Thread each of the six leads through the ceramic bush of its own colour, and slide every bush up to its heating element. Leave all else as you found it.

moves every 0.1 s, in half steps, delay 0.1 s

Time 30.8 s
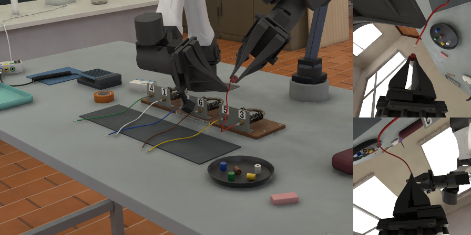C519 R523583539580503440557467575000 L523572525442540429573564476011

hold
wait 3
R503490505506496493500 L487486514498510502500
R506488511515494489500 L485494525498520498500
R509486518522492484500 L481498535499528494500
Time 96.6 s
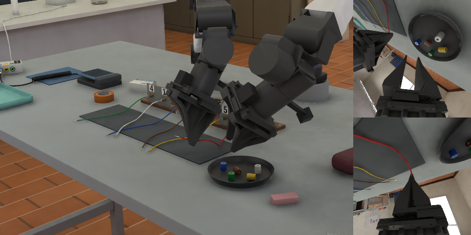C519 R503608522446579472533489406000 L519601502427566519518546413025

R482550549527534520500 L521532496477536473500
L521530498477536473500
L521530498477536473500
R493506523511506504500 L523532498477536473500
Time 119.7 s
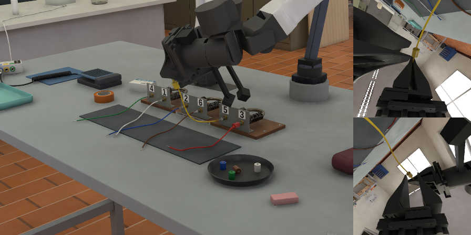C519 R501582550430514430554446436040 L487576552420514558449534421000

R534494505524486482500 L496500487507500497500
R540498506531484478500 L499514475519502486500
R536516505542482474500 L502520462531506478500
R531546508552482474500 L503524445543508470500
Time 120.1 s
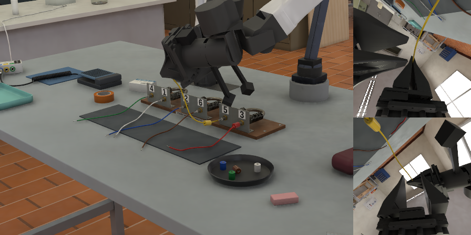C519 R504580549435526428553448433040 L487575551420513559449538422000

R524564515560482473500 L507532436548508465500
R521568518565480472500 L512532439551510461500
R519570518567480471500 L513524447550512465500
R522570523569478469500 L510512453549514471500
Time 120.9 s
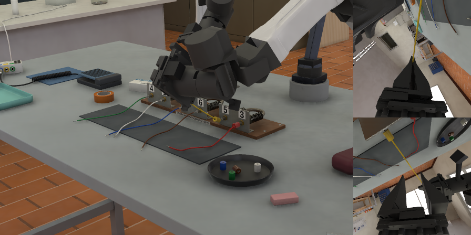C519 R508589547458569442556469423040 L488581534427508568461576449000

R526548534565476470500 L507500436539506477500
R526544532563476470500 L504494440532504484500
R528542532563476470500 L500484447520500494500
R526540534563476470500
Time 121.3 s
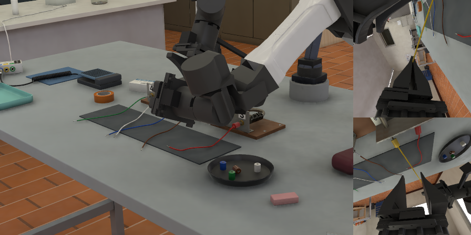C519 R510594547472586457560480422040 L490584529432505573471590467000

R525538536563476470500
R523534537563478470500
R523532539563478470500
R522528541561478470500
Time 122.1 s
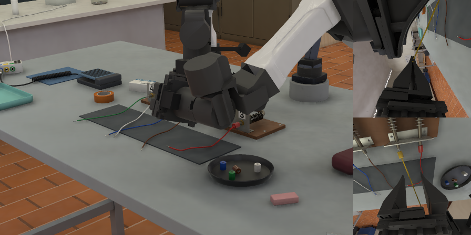C519 R515600547497600493570497429040 L491583530434503575472591471001

hold
hold
hold
hold
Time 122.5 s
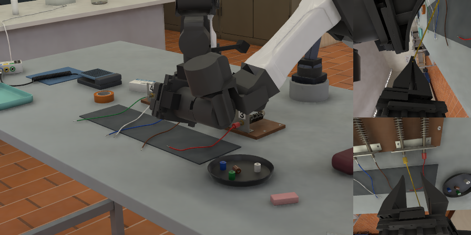C519 R516600550499600500572500430040 L491583530434503575472591471001

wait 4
R499508504
hold
hold
R496522501499498496492 L471520462499490504500
R492536498493498496500 L459548459505490497500
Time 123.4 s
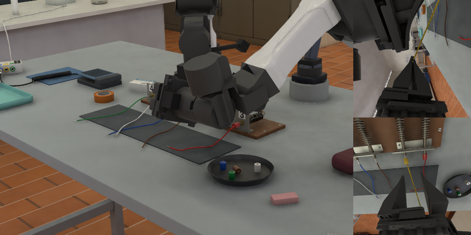C519 R516600550500600501572501430040 L491583530434503575472591471001

R490550500491496496500 L450564453509488496500
R490546498489498496476 L451568451509486494500
R490526490491504494500 L458556457507486497500
R490512488496512491500 L462540464504486503500
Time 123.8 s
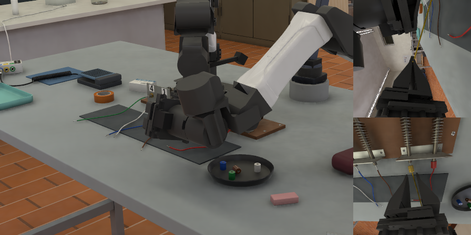C519 R515611554501600506572504431006 L487594527434503575478595476001

R489506494502516488500 L465532472501486506500
R489510496507518487500 L467536479501486506500
R488514498511518486500 L469538483499484504500
R490518498513518488500 L471538482499484504500
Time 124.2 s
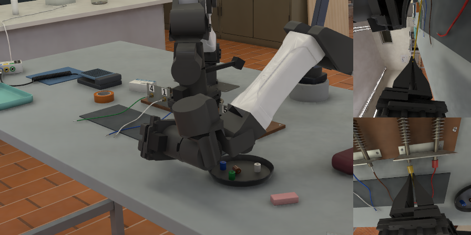C519 R514611554506600506569500428006 L484600527434502575480596480001

R493520503512514490500 L471526480
hold
hold
hold
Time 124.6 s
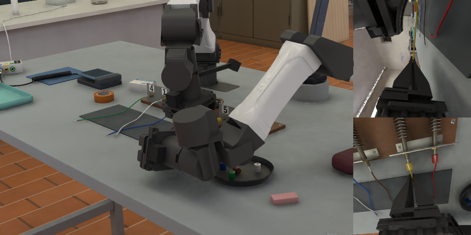C519 R513613553510599508566500425006 L484603527434502575481596481001

hold
hold
hold
hold
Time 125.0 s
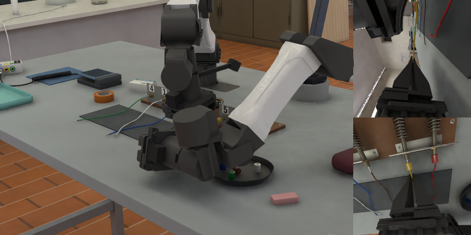C519 R513613553510599508565500424006 L484603528434502575480596480001

hold
hold
hold
hold
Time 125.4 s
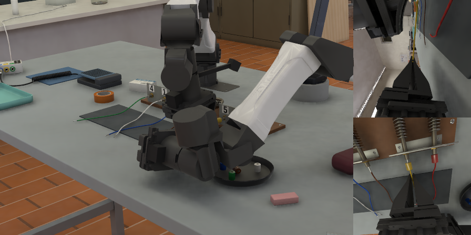C519 R514613553510599508565500424006 L484603528434502575480596480001

hold
hold
hold
R502504511508500502500
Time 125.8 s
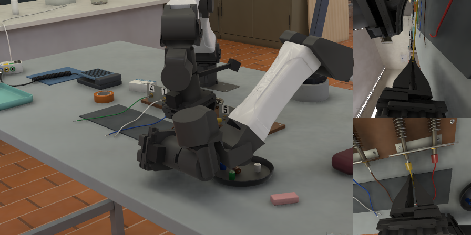C519 R514613553510599508565499424006 L484603528434502575480596480001

R507500516509498504500
R512500521511496506500
R516498524513494507500
R517498528515494507500
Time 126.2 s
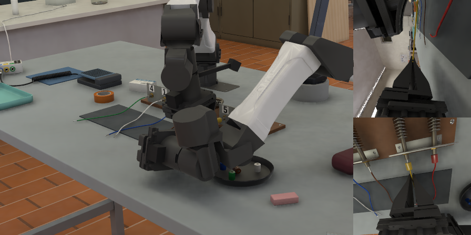C519 R514613553509599508566500425006 L484603528434502575480596480001

R518496532515494505500
R516494532517494506500
R512494531515494507500
hold
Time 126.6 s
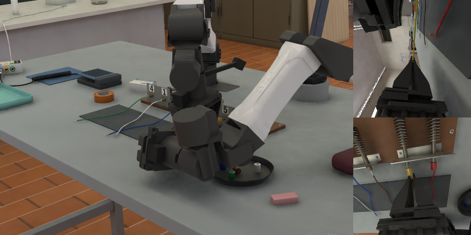C519 R517612555508599512569503427006 L484603528434502575480596480001

R504496519
hold
hold
hold
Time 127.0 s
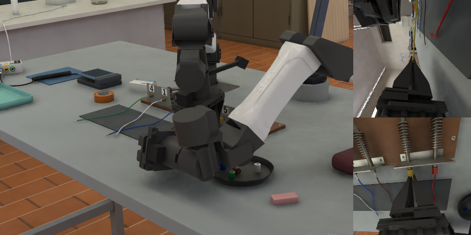C519 R518612557506599514570506429006 L484603528434502575480596480001

hold
hold
R486466499496498507538 L485498483499486504500
R471442484485498511500 L493490486500488502500
R457436461470498518500 L498480489499490504500
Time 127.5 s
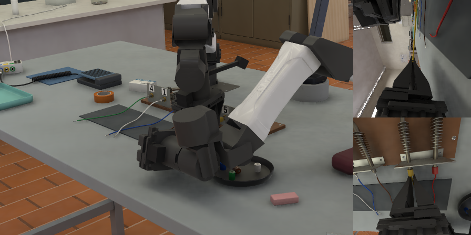C519 R517612557505599514570506429019 L484603528434502575480596480001

R445440438456496524500 L502476492499492504500
R436444424449496529500 L500468490
R426450412443498531500
R420460412444498534500 L498460487496490507500
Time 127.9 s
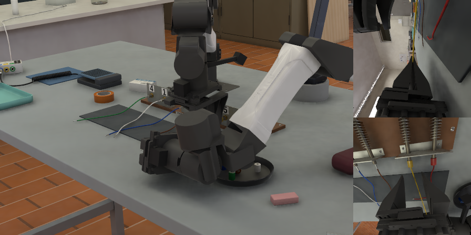C519 R512606551497600500570502429044 L484604528434502575482597482001

R419468414446498536500
R421472417446498536500 L498460487
R423474417444498536500
R428498420451498531500 L496460487
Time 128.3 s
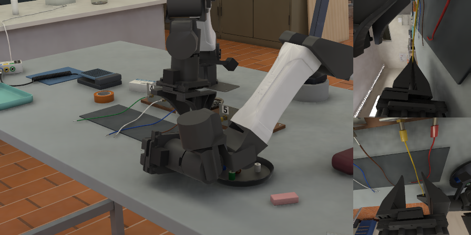C519 R503605542484597481570498429044 L485604528432502574482597482001

R435520426458498526500
R447520438
R462510454
hold
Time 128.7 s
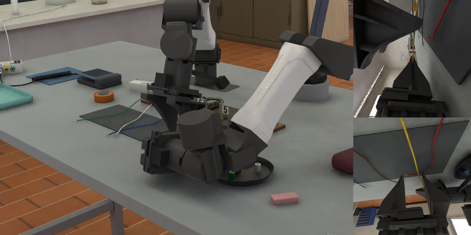C519 R496610535475591468571495430044 L485604528432501574482597482001

R482492476488500508500
hold
hold
hold
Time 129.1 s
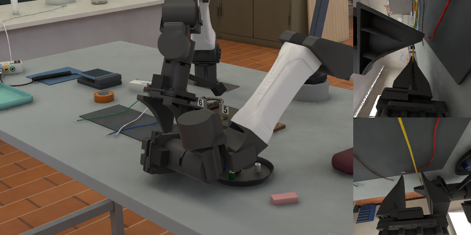C519 R495609532474589464571493430044 L485604528432501574482597482001

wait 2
R516494491494496489500
R539490488493494476500
R543490488491494474500
R539490489
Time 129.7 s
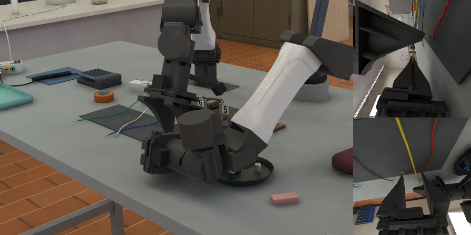C519 R498609532479590463572489432044 L485604528432501574482597482001

R526490491493498484500
hold
hold
hold
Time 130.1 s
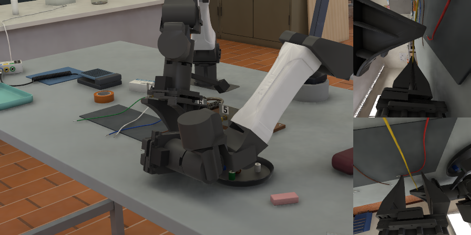C519 R500609532484591462572485433044 L485604528432501574482597482001

hold
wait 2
R505490495495500495460
R505490495495500495460
R505490495495500495463
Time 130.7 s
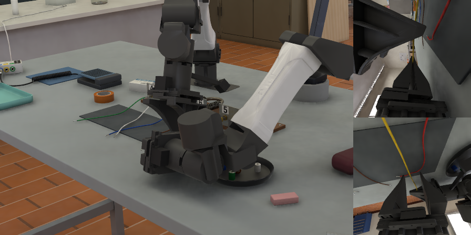C519 R500609532484591462572484433015 L485604528432501574482597482001

hold
hold
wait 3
L496460487496494507525
hold
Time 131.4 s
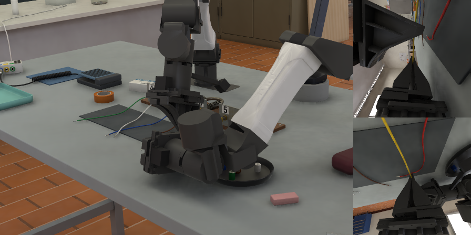C519 R500609532485591462572484433000 L485604528432501573482597482002

hold
R503490495
hold
hold
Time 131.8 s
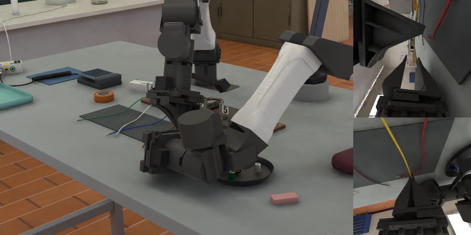C519 R501609532485591462572484433000 L485604528432501573482597482025

R491502514507500495500 L504468480498488498500
R481510535520498494500 L513472474501480486500
R467510552532498492500 L521470466501470474500
R459508563541498490500 L525464458500464467500
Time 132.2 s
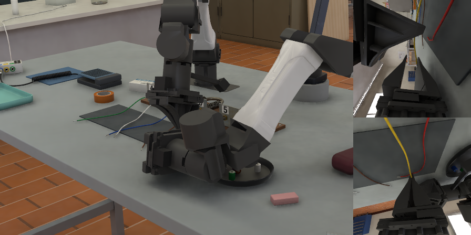C519 R499609534486593465572485432000 L486604527429504570489598483025

R456510569545498489500 L523466458501460464500
R462518578549498490500 L522472462500458461500
R468532569543498490500 L525484466500456457500
R478542557536498491518 L526496471503456456500
